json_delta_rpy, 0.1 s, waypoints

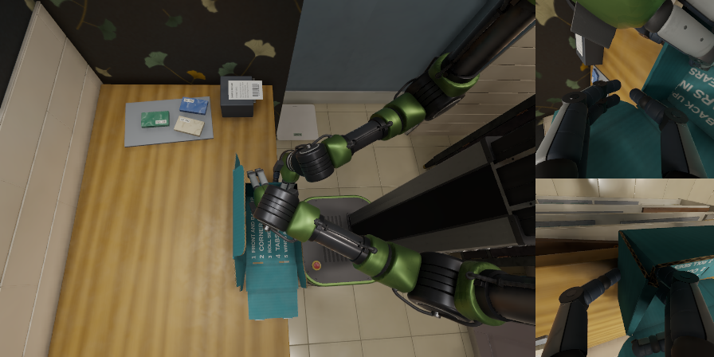R 410 -100 881, 28 28 -92, -13 96 25, 18, tips 0 -12 142, 12 24 146, -12 21 146. L 477 -102 968, 19 -76 -61, -15 60 -79, 12, tips 0 15 146, 12 -14 146, -12 -13 146. Base. Camera 505 143 1675, -8 -33 -94, -100 6 7

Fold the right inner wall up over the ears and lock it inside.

{"right": {"position": {"x": 0.1, "y": 2.5, "z": -0.6}, "rotation": {"roll": -0.7, "pitch": -0.2, "yaw": -1.2}, "grip": 0.03, "thumb": {"thumb_x": 0.0, "thumb_y": 5.4, "thumb_z": -1.4}, "index": {"index_x": 0.0, "index_y": -10.0, "index_z": -3.0}, "middle": {"middle_x": 0.0, "middle_y": -10.0, "middle_z": -3.0}}, "left": {"position": {"x": 0.0, "y": 0.3, "z": -12.8}, "rotation": {"roll": 0.0, "pitch": 0.0, "yaw": 0.7}, "grip": 0.10, "thumb": {"thumb_x": 0.0, "thumb_y": 0.2, "thumb_z": -0.2}, "index": {"index_x": 0.0, "index_y": -0.3, "index_z": 0.1}, "middle": {"middle_x": 0.0, "middle_y": -0.2, "middle_z": 0.2}}, "base": {"forward": -0.1, "left": -0.8, "turn_left": 0.0}}
